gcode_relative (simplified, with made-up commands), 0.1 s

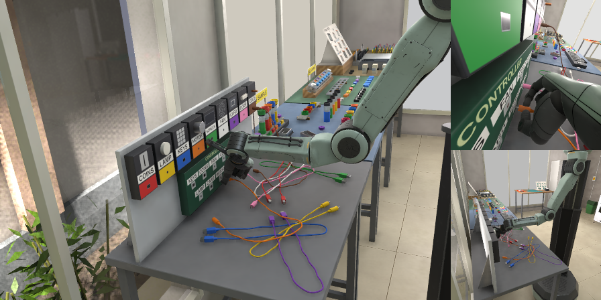R 447 -550 893, 31 -33 -89, -73 -69 0, 0, tips 22 41 128, 27 67 131, 8 54 75, -14 52 67. Base. Camera 831 767 1550, -26 -89 -36, -95 31 -8

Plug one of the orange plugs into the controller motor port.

M100 (thumb) 0.4 2.1 -1.5
M100 (index) 0.5 -2.0 -1.9
